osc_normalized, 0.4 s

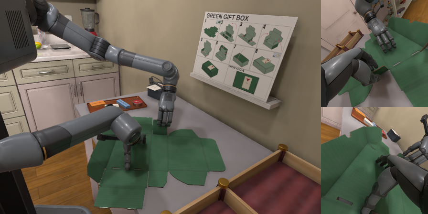R 472 20 7, 3 4 -100, 9 100 4, 96, tips 16 -33 111, 31 119 115, 6 121 116, -19 120 113. L 584 181 65, -10 1 -99, 2 100 1, 20, tips 17 -29 123, 25 -65 125, 6 -65 125, -14 -65 121. Base. Camera 559 -601 529, 2 89 -45, 100 0 4

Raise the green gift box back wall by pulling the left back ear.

[0.000, 0.002, -0.021, 0.000, 0.000, 0.000, -0.99, -0.008, -0.003, -0.003, 0.000, 0.000, 0.000, 0.000, 0.000, 0.000, 0.000, 0.000, 0.000, -0.007, 0.003, -0.025, 0.000, 0.000, 0.000, 0.58, 0.000, 0.000, 0.000, 0.000, 0.000, 0.000, 0.000, 0.000, 0.000, 0.000, 0.000, 0.000, 0.000, 0.000, 0.000]
